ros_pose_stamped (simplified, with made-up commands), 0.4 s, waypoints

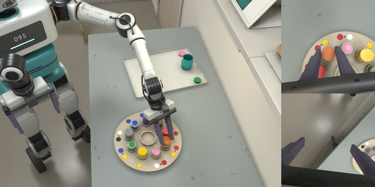R 466 -100 313, 0 0 -100, 0 100 0, 128. L 718 299 89, 46 -5 -88, -11 -99 0, 38. Camera 1108 -157 1123, -49 39 -78, 62 79 1
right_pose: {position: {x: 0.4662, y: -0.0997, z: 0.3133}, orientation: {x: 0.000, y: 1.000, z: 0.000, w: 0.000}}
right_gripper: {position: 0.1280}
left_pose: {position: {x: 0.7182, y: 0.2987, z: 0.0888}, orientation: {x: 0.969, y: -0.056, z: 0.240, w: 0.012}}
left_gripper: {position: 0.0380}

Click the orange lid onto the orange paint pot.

right_pose: {position: {x: 0.4664, y: -0.0990, z: 0.3132}, orientation: {x: 0.000, y: 1.000, z: 0.000, w: 0.000}}
left_pose: {position: {x: 0.7171, y: 0.2991, z: 0.0836}, orientation: {x: 0.968, y: -0.062, z: 0.243, w: 0.014}}
left_gripper: {position: 0.0327}
